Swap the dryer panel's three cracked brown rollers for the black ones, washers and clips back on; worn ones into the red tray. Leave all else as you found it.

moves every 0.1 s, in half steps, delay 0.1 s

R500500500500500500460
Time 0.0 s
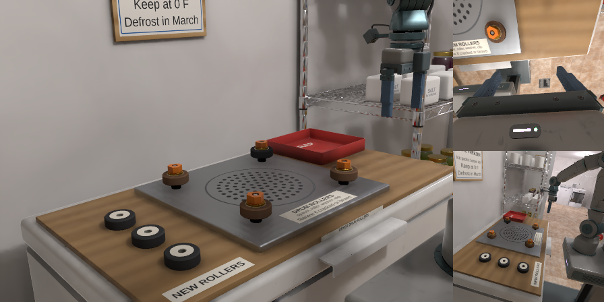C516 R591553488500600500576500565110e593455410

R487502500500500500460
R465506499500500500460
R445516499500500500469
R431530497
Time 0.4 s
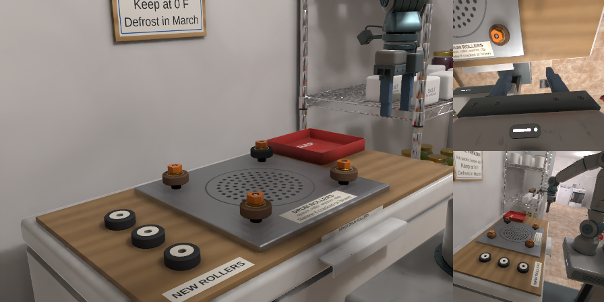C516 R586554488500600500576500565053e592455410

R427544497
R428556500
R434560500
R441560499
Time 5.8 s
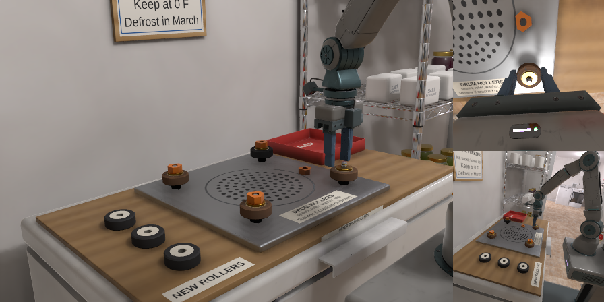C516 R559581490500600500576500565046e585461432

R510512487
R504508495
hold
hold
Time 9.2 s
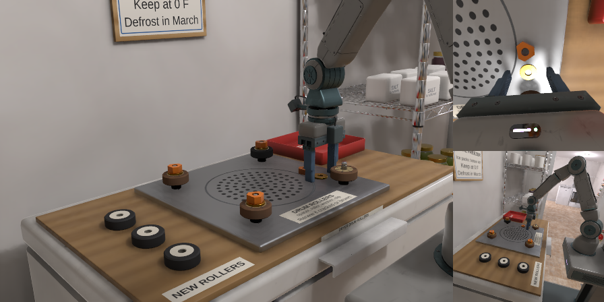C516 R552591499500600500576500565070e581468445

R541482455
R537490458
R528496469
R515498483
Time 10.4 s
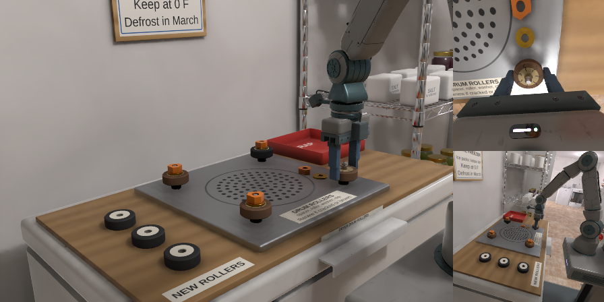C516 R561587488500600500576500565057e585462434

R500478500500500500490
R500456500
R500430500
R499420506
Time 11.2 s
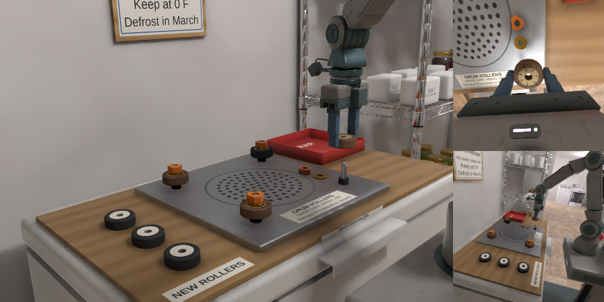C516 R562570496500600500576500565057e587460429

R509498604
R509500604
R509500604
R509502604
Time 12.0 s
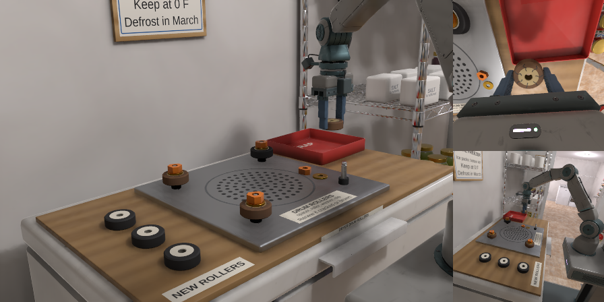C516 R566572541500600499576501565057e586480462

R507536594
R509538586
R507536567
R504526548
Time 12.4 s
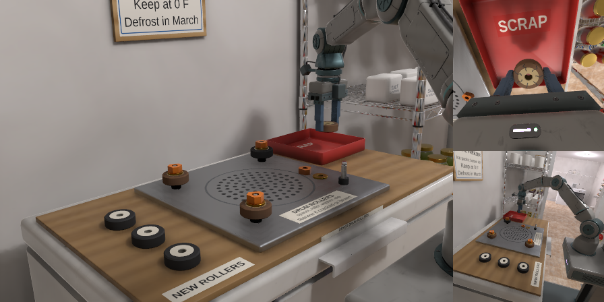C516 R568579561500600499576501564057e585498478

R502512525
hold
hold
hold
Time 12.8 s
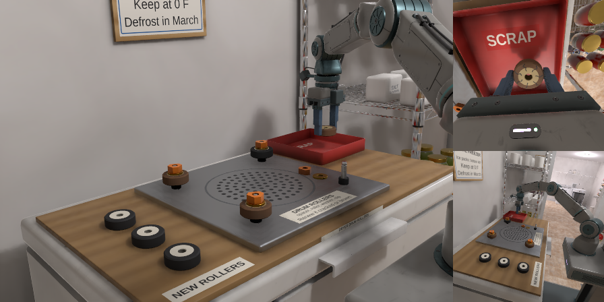C516 R568583568500600500576500564057e584507483

hold
hold
R500520500
R501542503
R501546503
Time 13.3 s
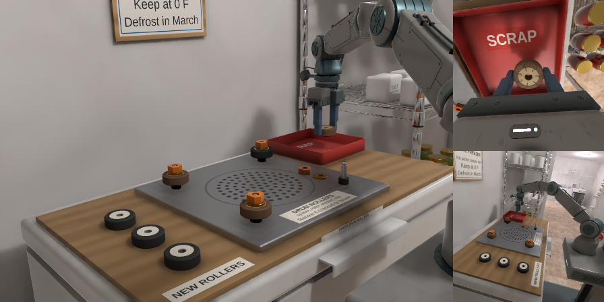C516 R568584567500600500576500564057e584507483

R500536500
R501524498
R500518500
hold
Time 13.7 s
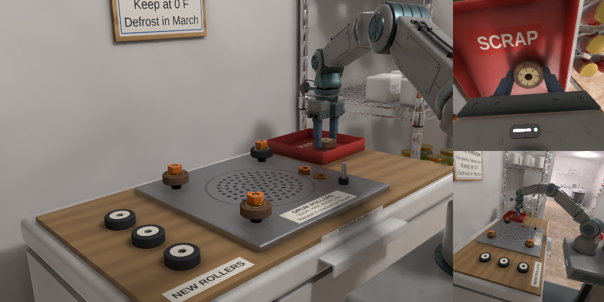C516 R569592568500600500576500564057e584510484

R500502500
hold
hold
R500500500500500500513
hold
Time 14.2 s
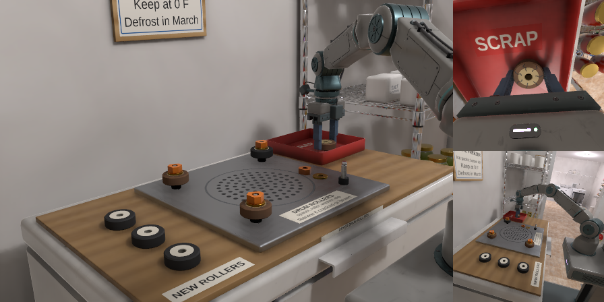C516 R569593568500600500576500564057e584511484

hold
hold
R500488500
R500464500
R489444486
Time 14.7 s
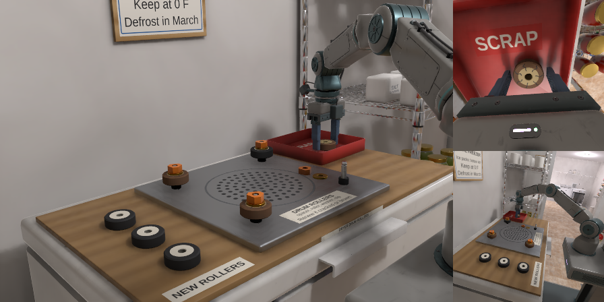C516 R569593568500600500576500564070e584510484

R469438462
R450448437e488424455
R438468420e484424449
R430486413e479430446
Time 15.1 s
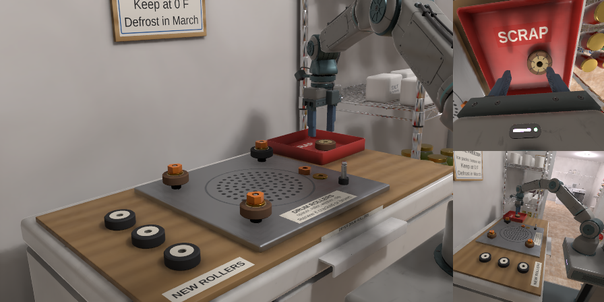C516 R563581561500600500576500564070e583499478

R427496409
R427498409
R430500413
R430500413
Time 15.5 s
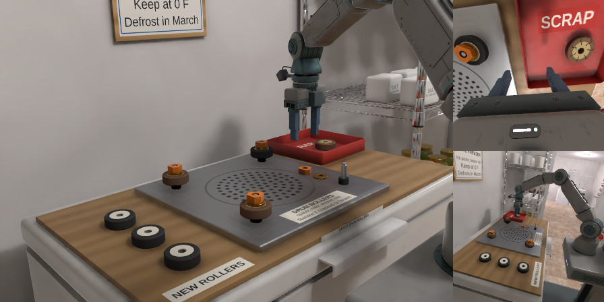C516 R548579542500600500577500564070e577485466

R429500410
R429500410
R428500412
R428500412
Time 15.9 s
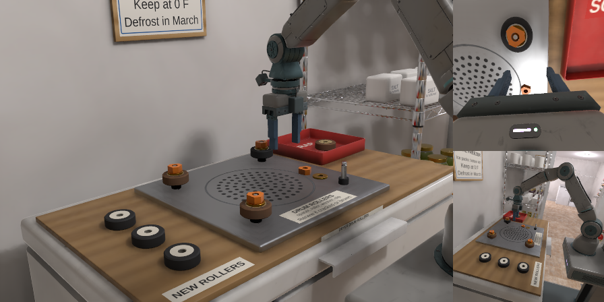C516 R532579522500600500577500564070e571477456

R429498410498498499500
R429500410
R429500410
R429500410
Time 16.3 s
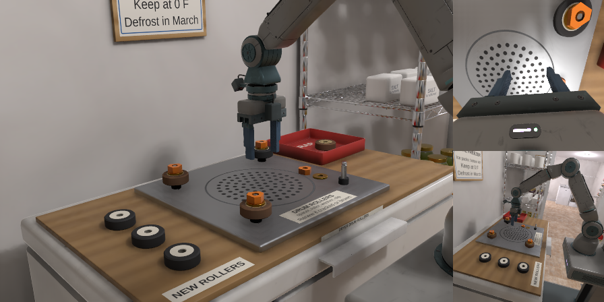C516 R517579503500600500576500565070e565473447

R429500410
R428500412
R430500413
R431498411
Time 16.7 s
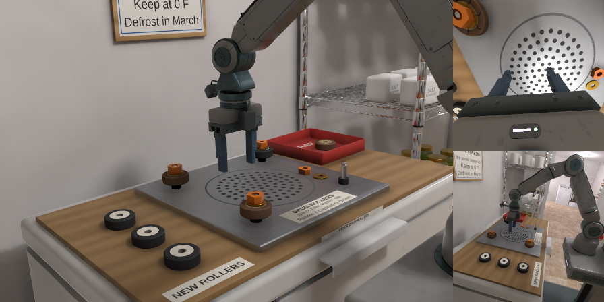C516 R502579484500600500576500565070e559471439

R431498411
R429500410
R428500412
R428502412e466510478
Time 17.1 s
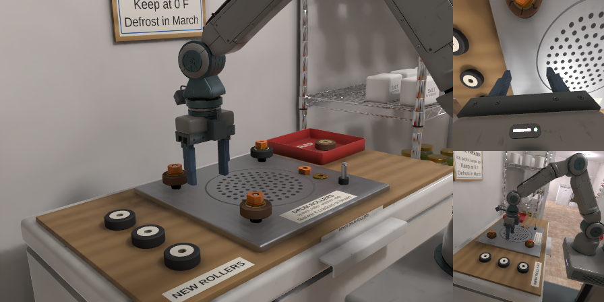C516 R487579465501600500576500565070e552471432

R431508411
R432518414
R435528417
R443532427
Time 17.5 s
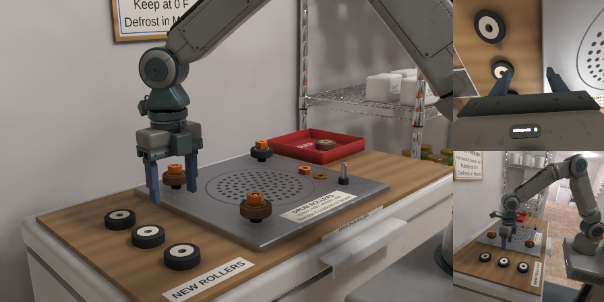C516 R472581446501600500576500565070e543474427

R457530445
R474520466
hold
hold
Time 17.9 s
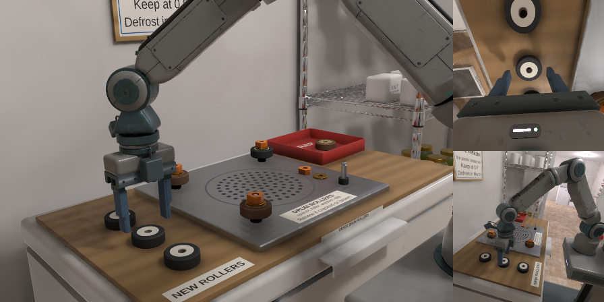C516 R462587434501600500576499565070e534479423

R501500503
hold
R501510503
R506524505
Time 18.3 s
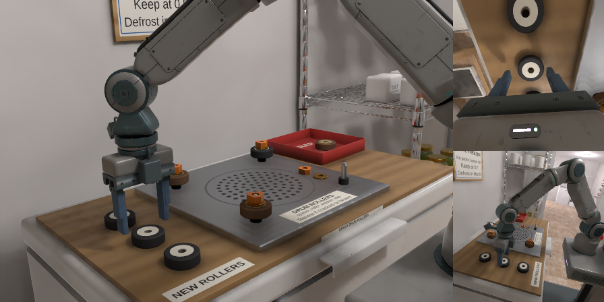C516 R462587434501600500576500565070e534480423

R507534508
R505530504
R502518501
hold
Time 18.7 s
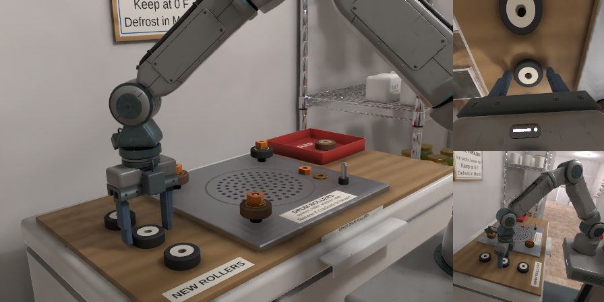C516 R463593435501600500576500565070e532481425

hold
hold
R500500500499500502460
R500500500499500502460
R500500500500500500460
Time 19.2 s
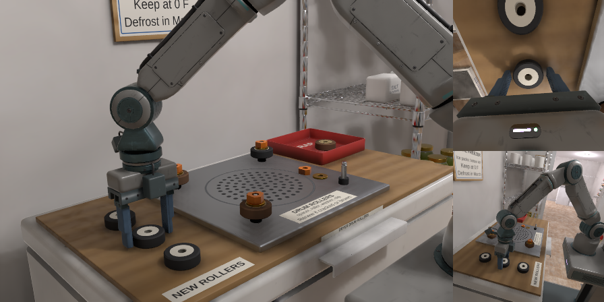C516 R463594435500600500576500565058e532482425

R500500500501500498490
R505490503500500500490
R517472510500500500490
R536450521
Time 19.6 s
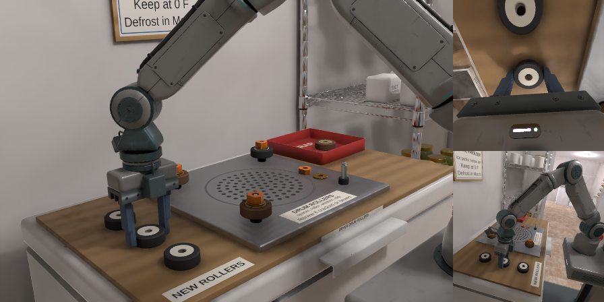C516 R463593435500600500576500565057e532481425

R556436530
R575436539
R586446547
R593458552
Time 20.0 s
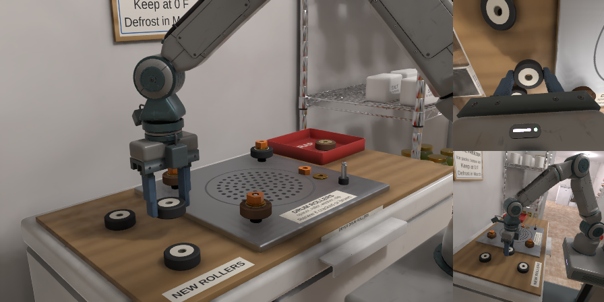C516 R474582441500600500576500565057e545472424

R595470553
R597478552
R599484552
R600490555
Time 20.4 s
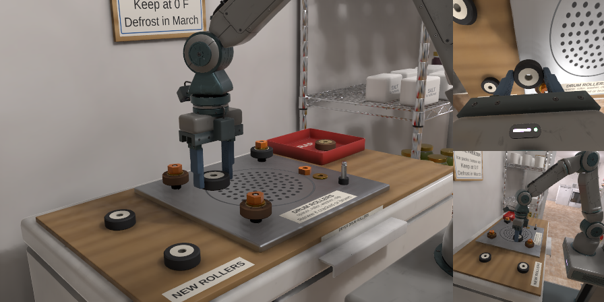C516 R494574452500600500576501565057e560464423

R602496556
R600500555
R600500555
R600498555
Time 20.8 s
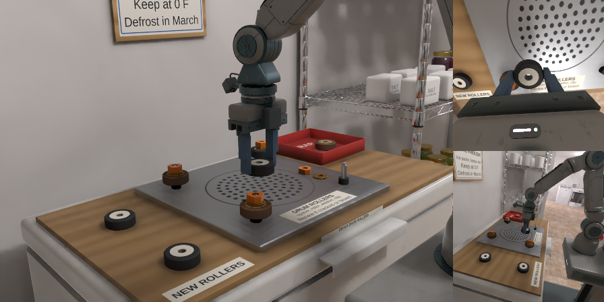C516 R516573464500600499576501565057e571460422

R600500555
R600500555
R600500555
R598502554
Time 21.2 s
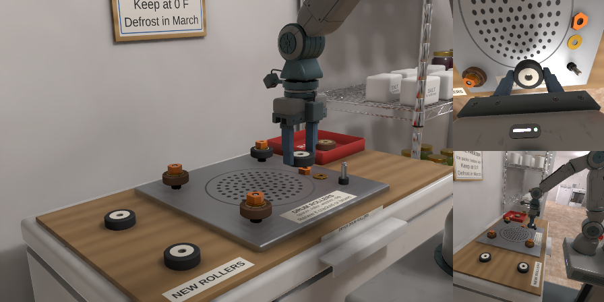C516 R538573475500600499576501565057e579459421

R594506550501498498500
R577510542
R556514530
R534512518
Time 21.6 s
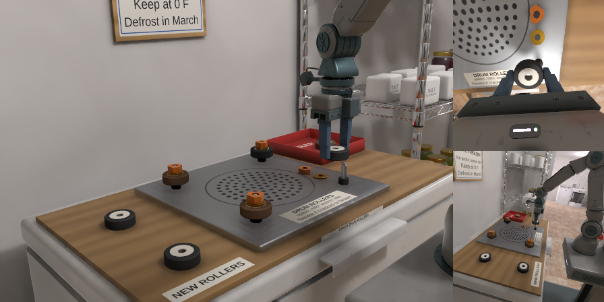C516 R557574486500600499576501566057e583459424

R513506506
hold
hold
hold
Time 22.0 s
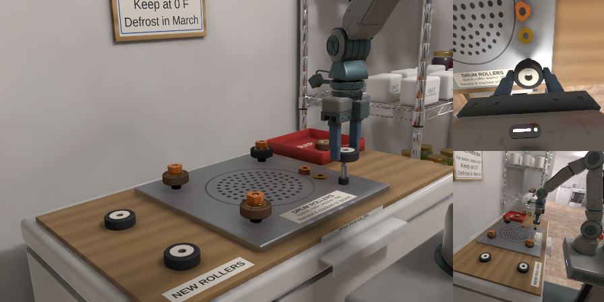C516 R561576488500600500576500566057e584459426

R499506502
R498514504
R499524502
R500530500
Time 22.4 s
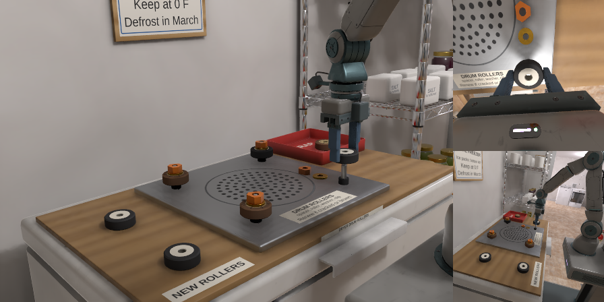C516 R561578488500600500576500566057e583460427

R500536500
R499536502
R500528500
R500518500
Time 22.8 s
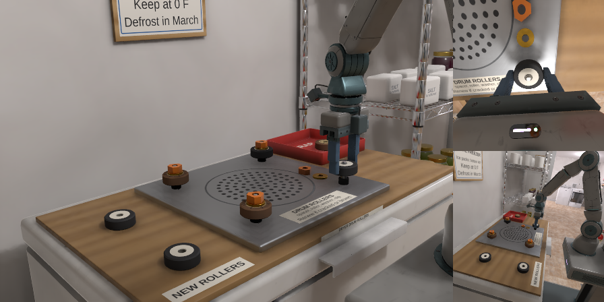C516 R561585488500600500576500565057e582462432

R500510500
hold
hold
R500504500500500500512
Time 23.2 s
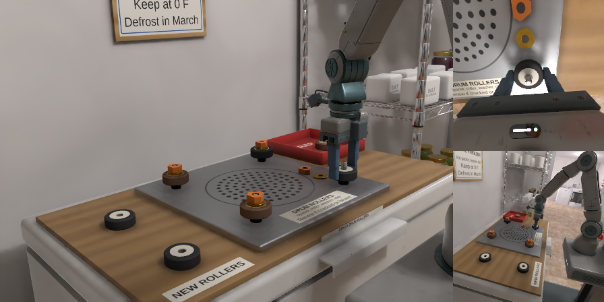C516 R561587488500600500576500565057e581462433

hold
hold
hold
R495496506
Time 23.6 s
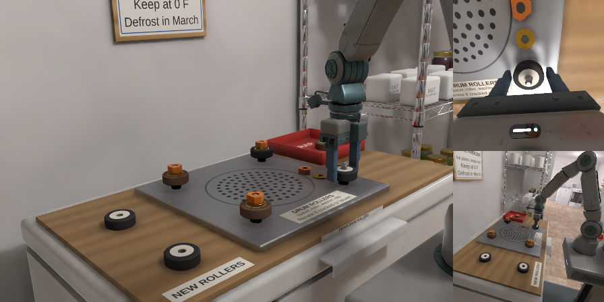C516 R561587488500600500576500565069e581462434

R483494518
R472494531
R463494542
R461496541
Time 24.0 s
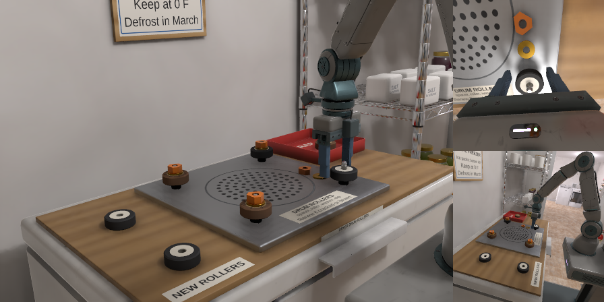C516 R557586493500600500576500565069e580463436

R465498537e491516529
R478500523
R492500512
hold
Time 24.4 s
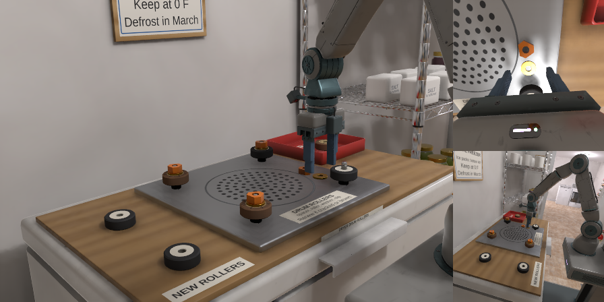C516 R551586500500600500576500565069e577467441

hold
hold
R500514500500502500477
R500528500
R500528500
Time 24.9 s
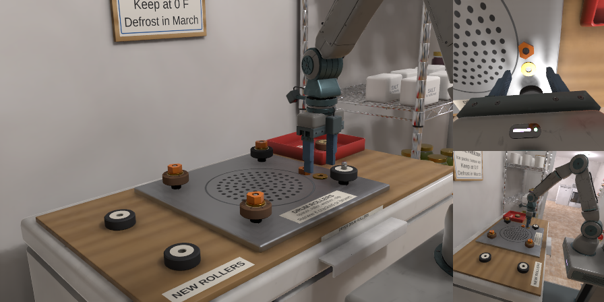C516 R551587500500600500576500565063e577467442

R500520500
R500510500
hold
hold
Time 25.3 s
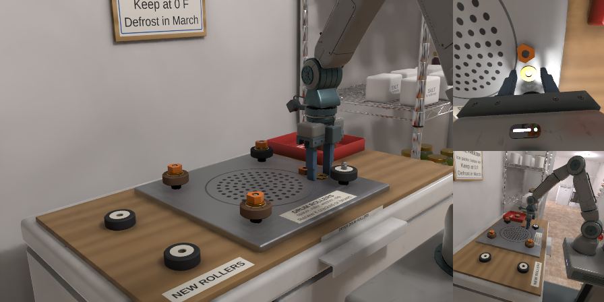C516 R551592500500600500576500565046e576469445

R500502500500500500460
R500502500500500500460
R500502500500500500460
R500502500500500500490
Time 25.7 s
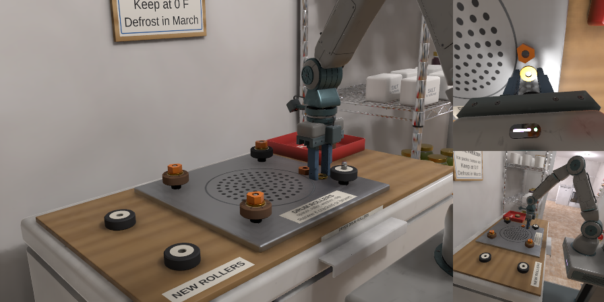C516 R551592500500600500576500565033e576469445

R500494500500500500490
R503480499500500500490
R507458494
R511436485
R524436472
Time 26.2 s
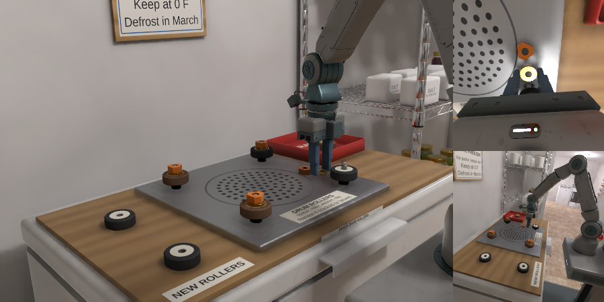C516 R552587499500600500576500565033e577467442

R538450456
R542474451
R536494460
R523504473
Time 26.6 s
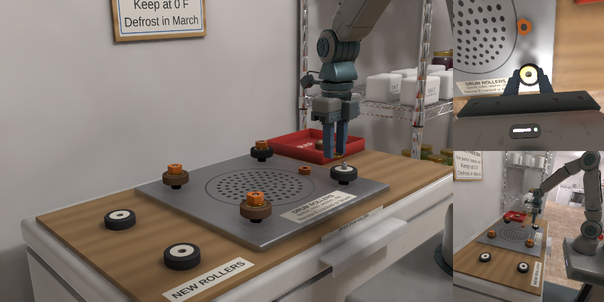C516 R558577491500600500576500565033e583460429

hold
hold
hold
hold
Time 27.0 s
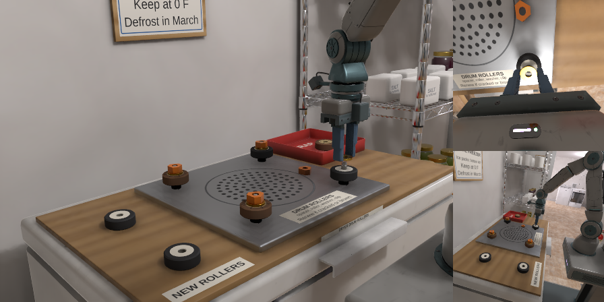C516 R561577488500600500576500565033e584459427

R500506500
R500512500
R500520500
R500524500
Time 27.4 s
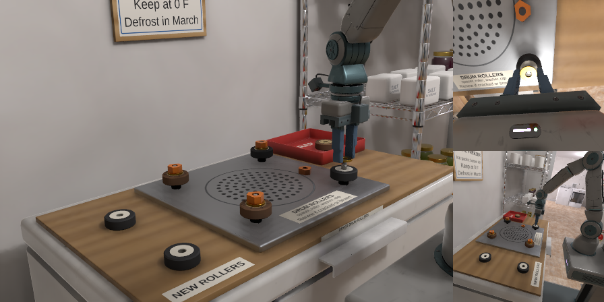C516 R561578488500600500576500565033e584460427

R500522500
R500516500
R500510500
hold
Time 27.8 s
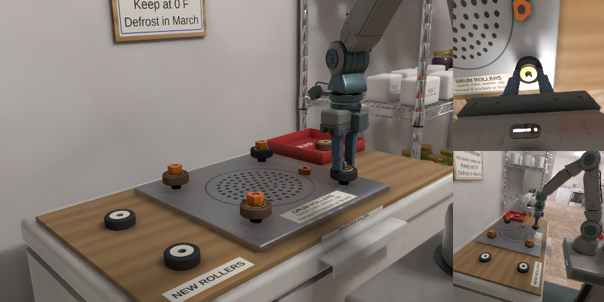C516 R561583488500600500576500565033e583461430

hold
R500502500502500501513
hold
hold
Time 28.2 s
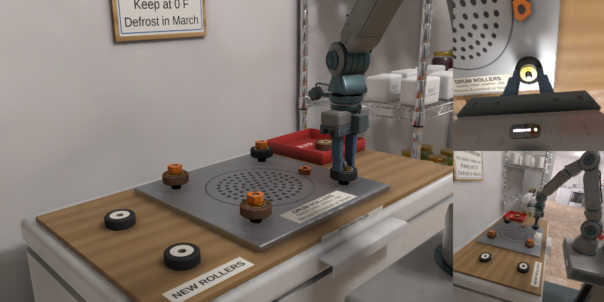C516 R561583488500600500576500565045e583461431

hold
R495496506
R485486517
R471482535
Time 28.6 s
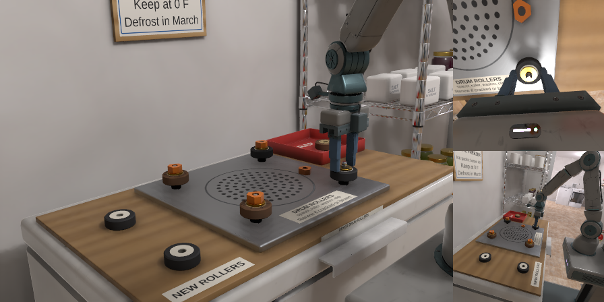C516 R560582489500600500576500565046e583461430

R453484553
R444498564
R444516564
R452526555
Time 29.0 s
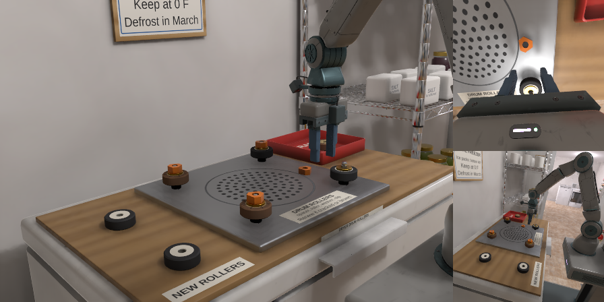C516 R551581500500600500576500565046e579464437

R464526540
R478520523
R491510509
hold
